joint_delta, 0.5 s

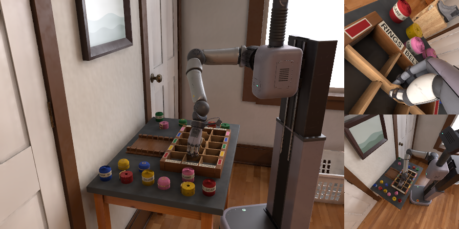R joints 93 16 51 105 -130 -33 54, 407 76 51, -3 -15 -99, 51 85 -14, 1, tips 11 31 105, 17 42 102, 4 47 106, -11 47 102. Torso joints 767. Base. Camera 659 1192 679, -12 -92 -36, -99 14 -2

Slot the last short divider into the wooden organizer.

R489495496487495505499499t504515495i499488494m500499500r500499500 B500500500
